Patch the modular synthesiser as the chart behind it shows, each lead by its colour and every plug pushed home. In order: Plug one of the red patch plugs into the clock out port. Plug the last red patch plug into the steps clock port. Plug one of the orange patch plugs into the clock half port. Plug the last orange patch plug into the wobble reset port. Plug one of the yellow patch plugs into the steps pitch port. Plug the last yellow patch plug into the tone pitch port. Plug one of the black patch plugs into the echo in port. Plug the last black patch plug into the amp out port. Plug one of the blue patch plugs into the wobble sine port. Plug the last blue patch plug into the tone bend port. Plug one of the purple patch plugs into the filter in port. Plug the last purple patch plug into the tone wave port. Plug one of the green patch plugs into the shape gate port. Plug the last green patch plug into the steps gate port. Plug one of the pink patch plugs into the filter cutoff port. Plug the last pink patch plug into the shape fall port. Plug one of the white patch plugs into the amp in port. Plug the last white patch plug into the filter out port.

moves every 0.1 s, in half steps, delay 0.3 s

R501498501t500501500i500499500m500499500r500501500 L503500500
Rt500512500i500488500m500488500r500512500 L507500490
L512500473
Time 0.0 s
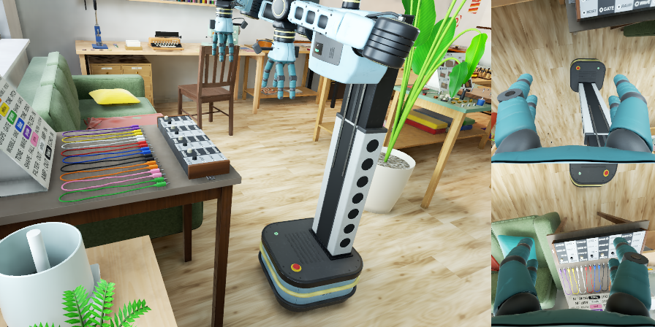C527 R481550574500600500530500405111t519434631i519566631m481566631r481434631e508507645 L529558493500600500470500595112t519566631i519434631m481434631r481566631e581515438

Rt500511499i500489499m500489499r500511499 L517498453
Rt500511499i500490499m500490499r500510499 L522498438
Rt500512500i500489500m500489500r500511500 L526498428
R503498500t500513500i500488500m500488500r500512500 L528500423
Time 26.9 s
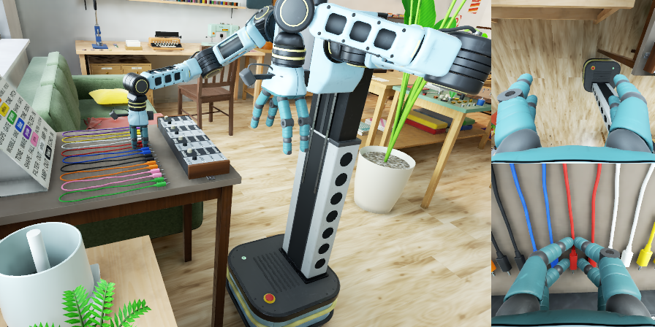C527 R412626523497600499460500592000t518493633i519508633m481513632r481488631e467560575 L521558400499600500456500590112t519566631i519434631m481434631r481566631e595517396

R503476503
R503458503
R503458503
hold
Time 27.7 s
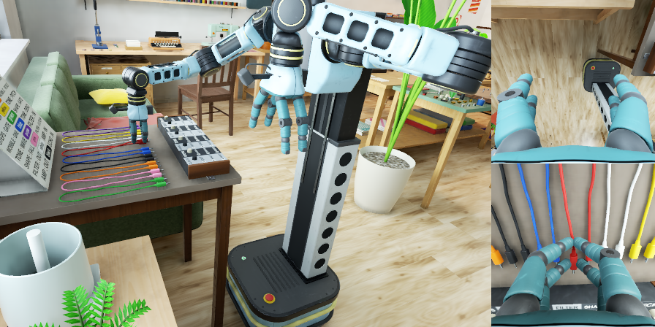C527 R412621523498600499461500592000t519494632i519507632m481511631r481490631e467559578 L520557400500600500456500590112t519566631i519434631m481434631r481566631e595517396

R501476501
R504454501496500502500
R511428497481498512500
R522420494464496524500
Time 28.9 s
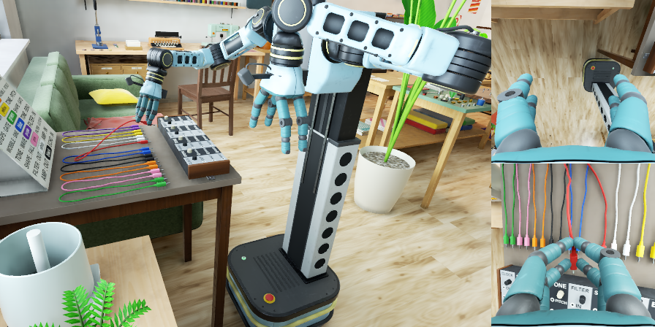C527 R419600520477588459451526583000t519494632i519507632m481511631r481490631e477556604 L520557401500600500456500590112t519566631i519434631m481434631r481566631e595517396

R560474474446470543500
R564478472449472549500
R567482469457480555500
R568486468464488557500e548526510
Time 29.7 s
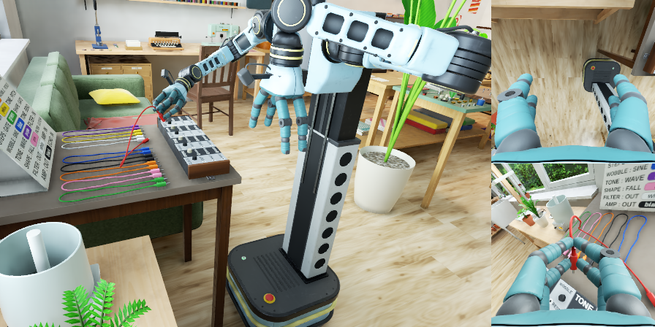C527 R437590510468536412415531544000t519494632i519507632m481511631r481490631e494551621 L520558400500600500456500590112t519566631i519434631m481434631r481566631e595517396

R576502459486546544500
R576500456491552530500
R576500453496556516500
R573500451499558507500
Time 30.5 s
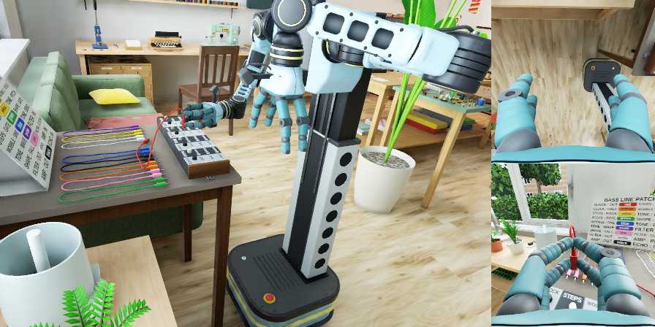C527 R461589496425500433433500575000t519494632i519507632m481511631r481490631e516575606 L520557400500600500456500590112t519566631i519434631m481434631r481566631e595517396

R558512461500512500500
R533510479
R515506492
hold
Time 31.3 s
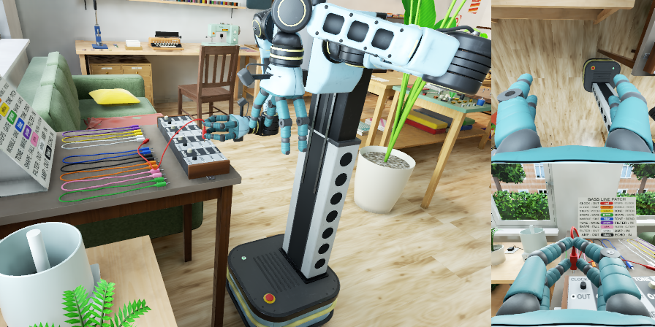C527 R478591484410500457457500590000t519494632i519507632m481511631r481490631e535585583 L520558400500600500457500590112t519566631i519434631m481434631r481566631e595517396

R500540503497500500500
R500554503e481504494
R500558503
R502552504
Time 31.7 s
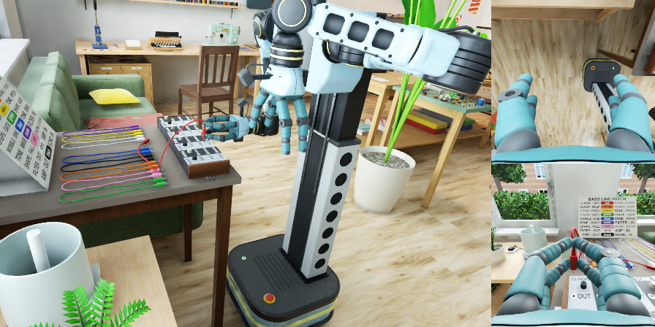C527 R478592484410500456456500590000t519494632i519507632m481511631r481490631e535585583 L520558400500600500456500590112t519566631i519434631m481434631r481566631e595517396

R500540503
R502524504
hold
hold
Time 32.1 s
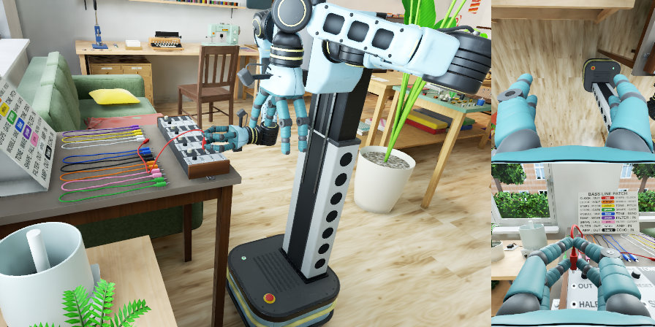C527 R478601484410499457457501590000t519494632i519507632m481511631r481490631e532585582 L520558400500600500456500590112t519566631i519434631m481434631r481566631e595517396

hold
hold
R501502501
R501506501501500501500
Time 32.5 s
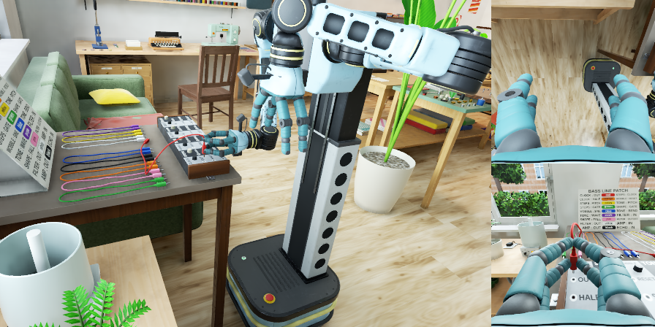C527 R478605484410500457457501590000t519494632i519507632m481511631r481490631e531585582 L520558400500600500456500590112t519566631i519434631m481434631r481566631e595517396

R503510503500500503500
R503514503502500504500
R504514501
R504514501500500503500
R503514503
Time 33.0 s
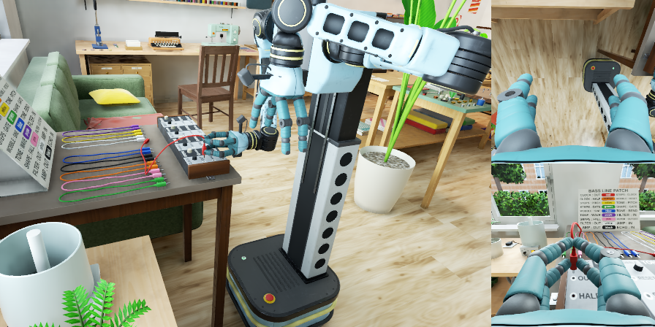C527 R478606484410499457457500590000t519494632i519507632m481511631r481490631e531586581 L520558400500600500456500590112t519566631i519434631m481434631r481566631e595517396

R500514503
R500514503
R500514503
R503514503
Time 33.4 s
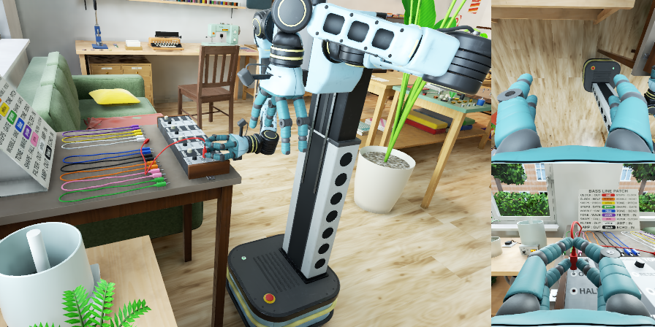C527 R478608484410498457457499590000t519494632i519507632m481511631r481490631e531586580 L520558400500600500456500590112t519566631i519434631m481434631r481566631e595517396

hold
hold
hold
hold
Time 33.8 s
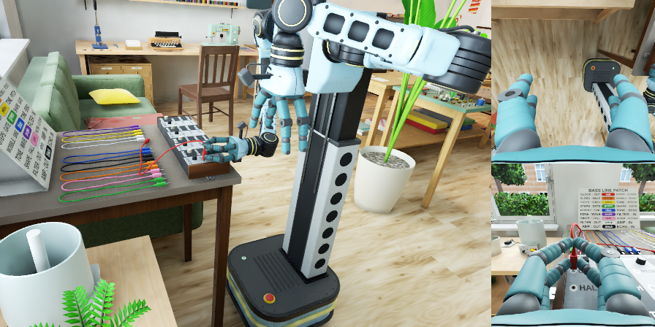C527 R478610484410497457457499590000t519494632i519507632m481511631r481490631e530586580 L520558400500600500456500590112t519566631i519434631m481434631r481566631e595517396

R497504500503500497500t500522488i500470481m500470483r500528484
R494504497503500494500t500517491i500476486m500476488r500522489
R493504499503500494500t500514493i500480490m500481492r500517492
Rt500512495i500483492m500484494r500514494
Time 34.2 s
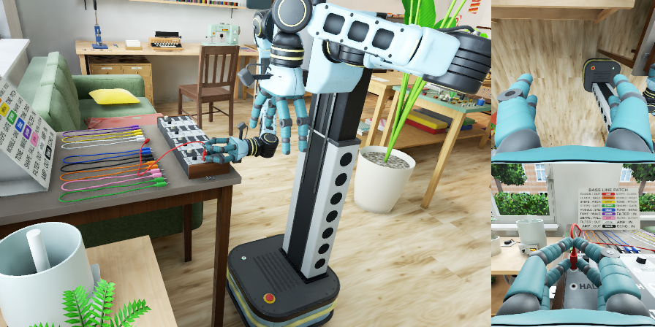C527 R478610484410497457457499590000t519494632i519507632m481511631r481490631e530586580 L520558400500600500456500590112t519566631i519434631m481434631r481566631e595517396

Rt500511495i500486493m500486494r500512495
Rt500509496i500487494m500488495r500510496
R499504501i500489495m500489496r500509497
Rt500508497i500490496m500490497r500508498
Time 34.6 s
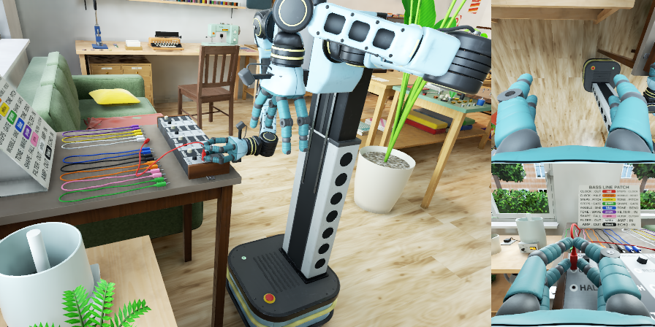C527 R478611483410500457457499590000t519493632i519507632m481512632r481490631e531586579 L521558400500600500456500590112t519566631i519434631m481434631r481566631e595517396

Rt500515492i500479489m500479490r500519491
Rt500525485i500465476m500465478r500533479
Rt500533475i500455459m500454462r500543463
R497506500
R497510500
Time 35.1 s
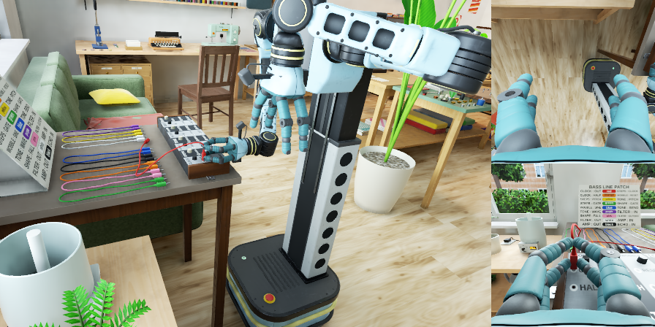C527 R478611483410500457457499590000t519493632i519507632m481512632r481490631e531586580 L521558400500600500456500590112t519566631i519434631m481434631r481566631e595517396

R499516501
R499518501
hold
R496514502
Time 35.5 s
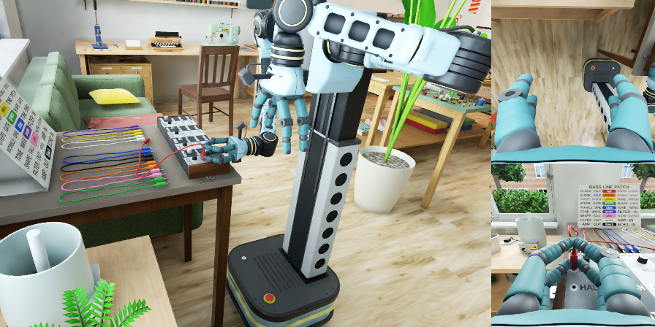C527 R478611483410500457457499590000t519495631i519506632m481512632r481491631e531586579 L521557400500600500456500590112t519566631i519434631m481434631r481566631e595517396

hold
hold
R499510501
R499508501501500499500t500526482i500463470m500461471r500536473
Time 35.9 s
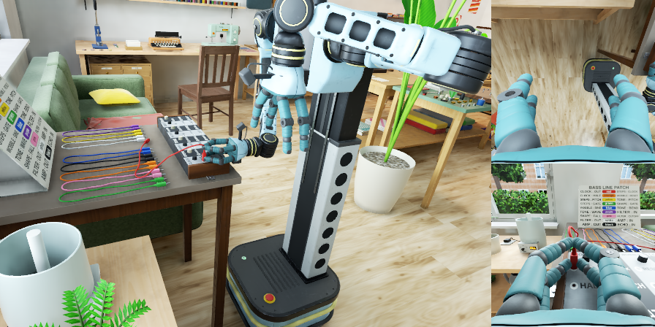C527 R478611483410499457457499590000t519495631i519506632m481512632r481491631e530586579 L521557401500600500456500590112t519566631i519434631m481434631r481566631e595517396

R501502501t500509493i500484489m500480489r500517490
R501500501500500500500t500492499i500506498m500500498r500497499
Rt500489500i500511500m500505500r500493501
R501496501t500489501i500512501m500505500r500492501
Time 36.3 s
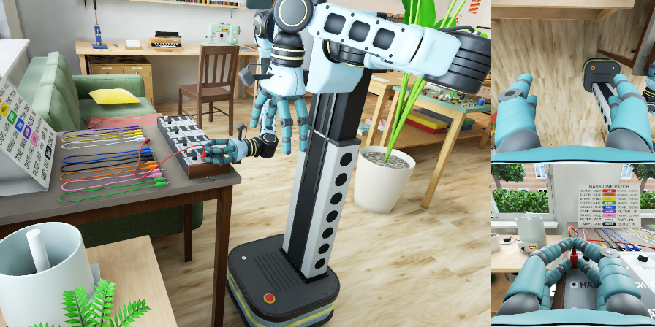C527 R478612483410500457457498590000t519494631i519506632m481512632r481491631e531586579 L521558400500600500456500590112t519566631i519434631m481434631r481566631e595517396

R499486501499500499500t500494501m500504500r500493501
R496474502t500504500i500496500m500495500r500503500
R494468503499500499500t500505500i500495500m500495500
R494466503499500499500t500505500i500495500m500495500
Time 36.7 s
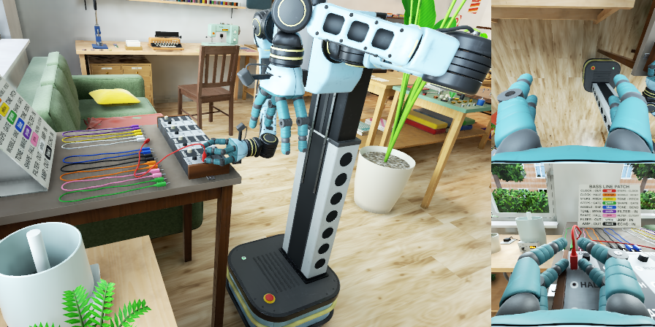C527 R478612483410500457457498590016t519483631i519515631m481516631r481484631e531586579 L520558400500600500456500590112t519566631i519434631m481434631r481566631e595517396

R494476503t500505500i500495500m500499500r500505500
R497486503t500505500i500495500r500501500
Rt500505500i500495500r500499500
Rt500505500i500495500
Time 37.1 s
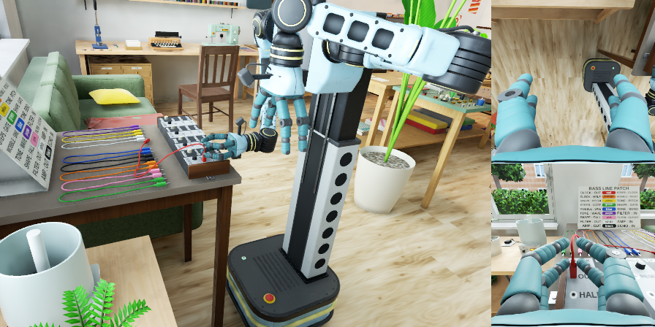C527 R477607483410501457457500590007t519488631i519512631m481512631r481487631e532586581 L520558400500600500456500590112t519566631i519434631m481434631r481566631e595517396

Rt500503499i500494498m500493498r500508498
Rt500508495i500486493m500484493r500517493
Rt500509495i500485492m500483493r500518493
Rt500507497i500488494m500488495r500513495
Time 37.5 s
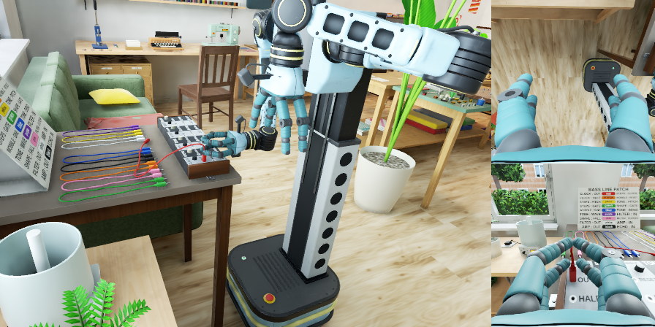C527 R477606483410500457457500590000t519493631i519507632m481512631r481488631e532586581 L520558400500600500456500590112t519566631i519434631m481434631r481566631e595517396

Rt500512494i500481489m500480490r500520490
Rt500515492i500478486m500477487r500523487
R500502503i500478487r500523487
R500508503t500514493
R500512503
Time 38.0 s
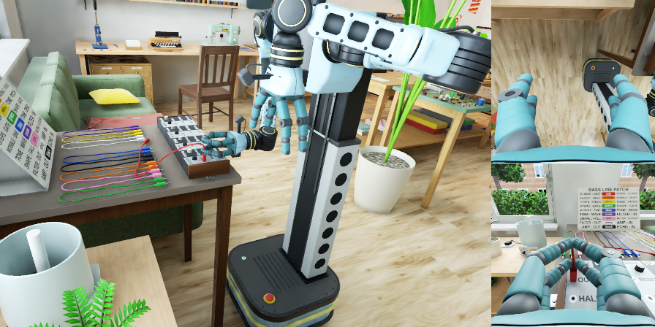C527 R477606483410500457457500590000t519495630i519505630m481509631r481492631e532586581 L520558400500600500456500590112t519566631i519434631m481434631r481566631e595517396

R500518503
R500522503
R500524503
R500522503
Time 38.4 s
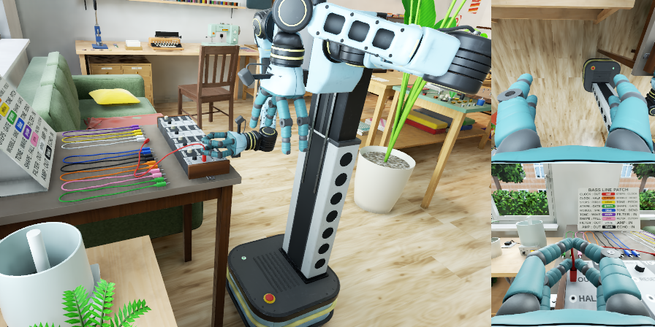C527 R477606483410500457457500590000t519495630i519505630m481509630r481492631e532586581 L520557400500600500456500590112t519566631i519434631m481434631r481566631e595517396

hold
hold
R502518504
hold
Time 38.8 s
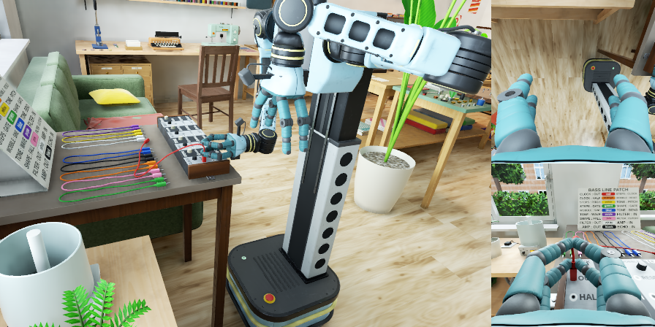C527 R477607483410499457457500590000t519495630i519505630m481509630r481492631e531586580 L521558400500600500456500590112t519566631i519434631m481434631r481566631e595517396

hold
R502514504501500499500t500512494i500481489m500480489r500521489
R503510503t500503498i500493495m500490495r500510495
R503508503t500492500i500506499m500503499r500496499e494502500
R503504503501500499500t500489501i500511501m500508501r500492500
Rm500508500r500491500
R504492504m500506500r500493500
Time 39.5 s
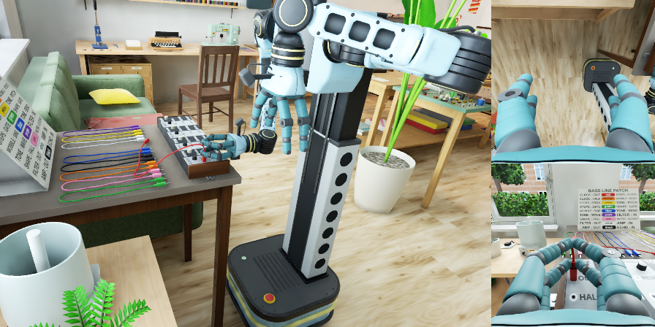C527 R477607483410498457457500590000t519494630i519506630m481509631r481492631e531586580 L521558400500600500456500590112t519566631i519434631m481434631r481566631e595517396

R512474508m500502500r500497500
R516454512500498500500r500500501
R511426518500488500500m500499500r500501500
R494408524500474500500
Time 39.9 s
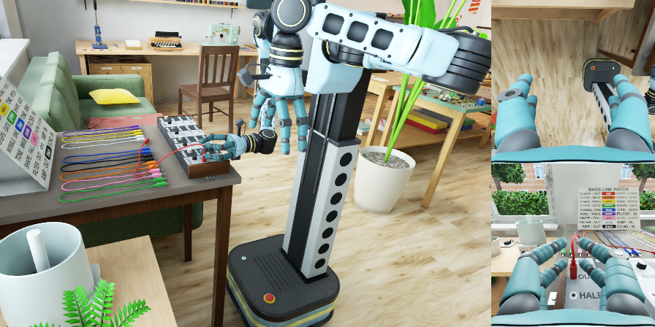C527 R477608483410499457457499590015t519484631i519515631m481518631r481482631e530586580 L520558400500600500456500590112t519566631i519434631m481434631r481566631e595517396

R470416538499460501500r500501500
R450438551499450501500
R436464558500446494500e391434626
R431480559505446486500e383416618
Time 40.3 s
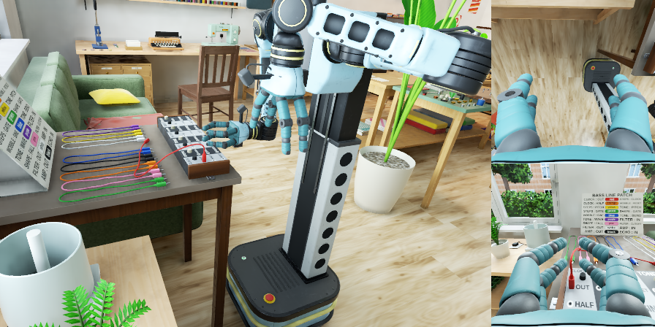C527 R478596486414500449449499586016t519484631i519516631m481517631r481483631e531584587 L520558400500600500456500590112t519566631i519434631m481434631r481566631e595517396

R430488555508448474500e382400603
R431490553510450468500
R430490552511452461500
R430492552513452457500
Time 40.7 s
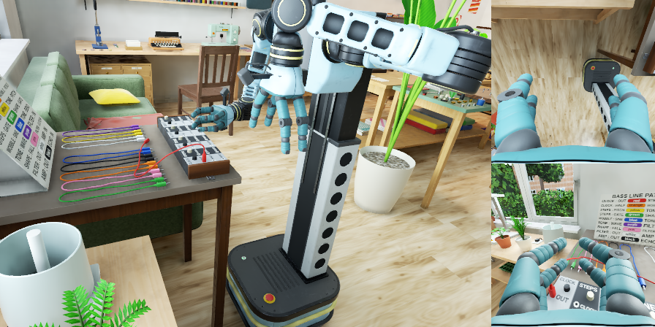C527 R468590494433505426426502567016t519484631i519516631m481517631r481483631e516575607 L520558400500600500456500590112t519566631i519434631m481434631r481566631e595517396

R428494551515454454500
R428496548518454454500
R430496546524456454500
R428496545531460455500
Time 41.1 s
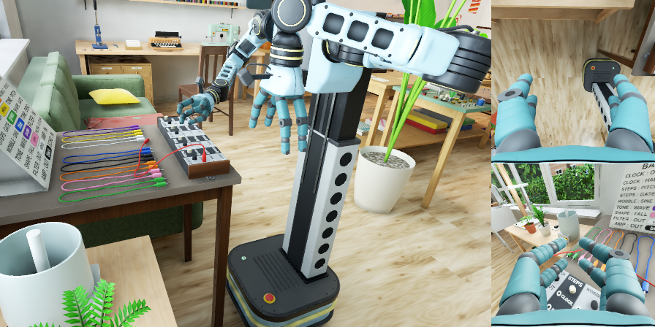C527 R456589502460522411412517544016t519484631i519516631m481517631r481483631e498555621 L520558400500600500456500590112t519566631i519434631m481434631r481566631e595517396

R430498546542466460500
R431502545553470467500
R435504543560474477500
R439506539565478486500
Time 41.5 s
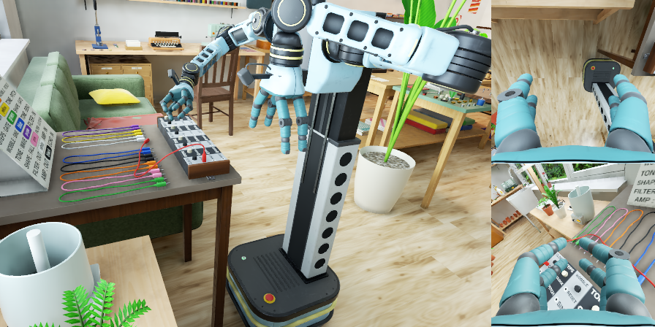C527 R445589509492541409410536525016t519484631i519516631m481517631r481483631e486540622 L520558400500600500456500590112t519566631i519434631m481434631r481566631e595517396

R445510536565480498500
R447512533565480506500
R450516533566478515500
R453520533564474522500
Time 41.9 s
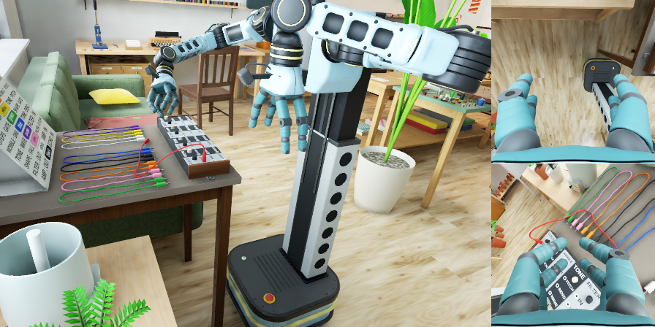C527 R434590517512568428412540524016t519484631i519516631m481517631r481483631e477538616 L520557401500600500456500590112t519566631i519434631m481434631r481566631e595517396

R454528531563472526500
R456540533560470529500
R457558531558470529500
R461574530552472526500
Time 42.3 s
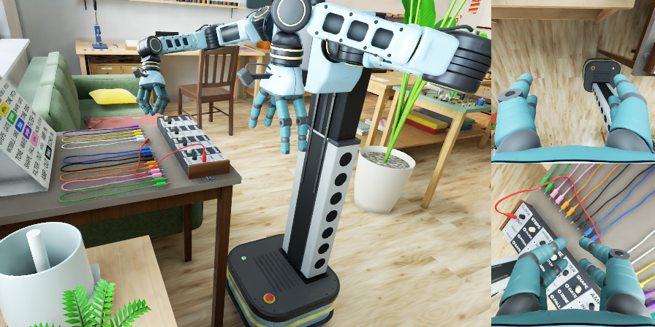C527 R426594523513590459406524525016t519484631i519516631m481517631r481483631e469540606 L520558400500600500456500590112t519566631i519434631m481434631r481566631e595517396

R467576527537480518500
R474566522
R486544515507494504500
R496522507
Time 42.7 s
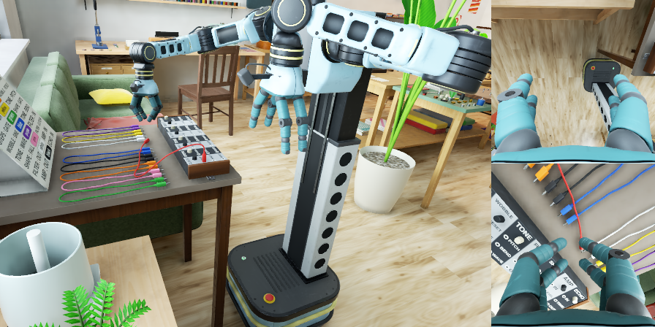C527 R418604530502600491401504514016t519484631i519516631m481517631r481483631e464541596 L520558400500600500456500590112t519566631i519434631m481434631r481566631e595517396

hold
hold
hold
hold
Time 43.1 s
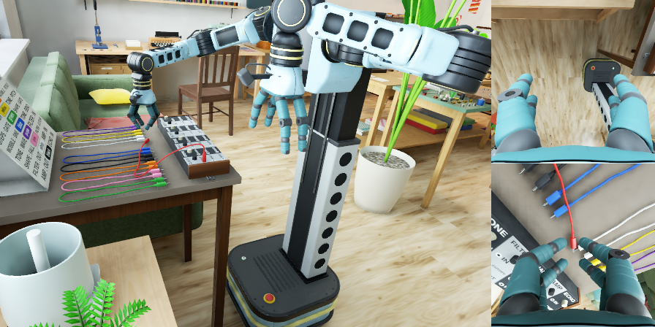C527 R415611532500600497401500511016t519484631i519516631m481517631r481483631e463543593 L520558400500600500456500590112t519566631i519434631m481434631r481566631e595517396

hold
R501500499
hold
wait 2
R501518496500494500500
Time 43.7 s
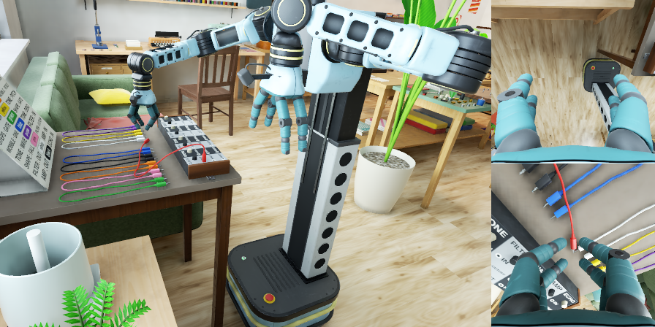C527 R415611532500600497401500510016t519484631i519516631m481517631r481483631e463544592 L520558400500600500456500590112t519566631i519434631m481434631r481566631e595517396

R503538491500490500500
R504556487501486501500
R504560487501486501500
R503556491
R501550496
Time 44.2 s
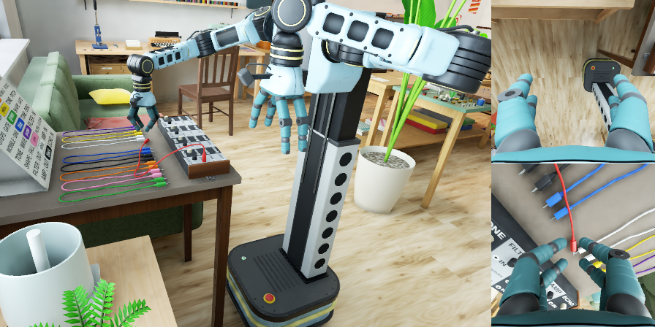C527 R415613531500600497400500508016t519484631i519516631m481517631r481483631e463545591 L520558400500600500456500590112t519566631i519434631m481434631r481566631e595517396

R503546500
R501542501t500505500i500495500m500496500r500505500
R501530501
R501520501t500505500i500495500m500496500
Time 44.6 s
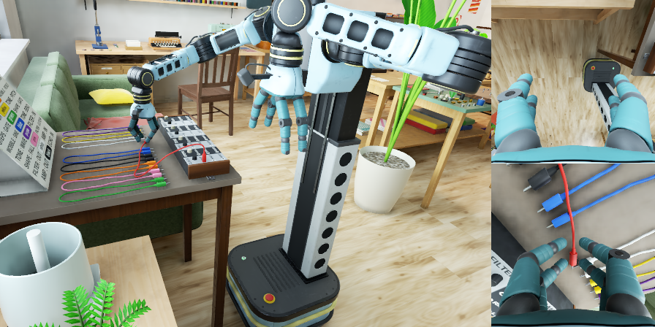C527 R415623529500600498400500502016t519484631i519516631m481517631r481483631e463549587 L520558400500600500456500590112t519566631i519434631m481434631r481566631e595517396

Rt500505500i500495500m500496500r500504500
Rt500505500i500495500r500504500
Rt500505500i500495500m500495500
Rt500505500i500494500
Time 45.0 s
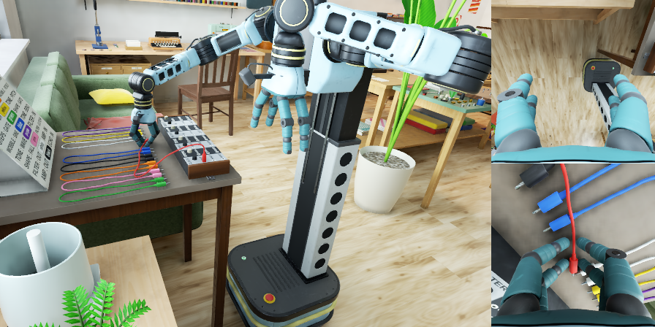C527 R415627529500600498400500502007t519488631i519512631m481515631r481486631e463550585 L521557400499600500456500590112t519566631i519434631m481434631r481566631e595517396

Rt500506500m500495500
Rt500506499i500493499m500501500r500499500
Rt500507497i500490496m500492497r500508497
R500520503t500515492i500478488m500479490r500520491
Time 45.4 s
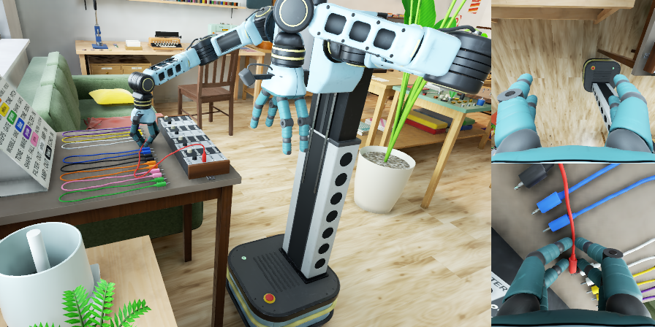C527 R415627529499600498400499502001t519492632i519509632m481513631r481486631e463550585 L521558400500600500457500590112t519566631i519434631m481434631r481566631e595517396

R500510503t500522488i500468480m500470483r500530484
R501494501t500523486i500466478m500469481r500531482
R501474501t500523487
R501456501e492478512
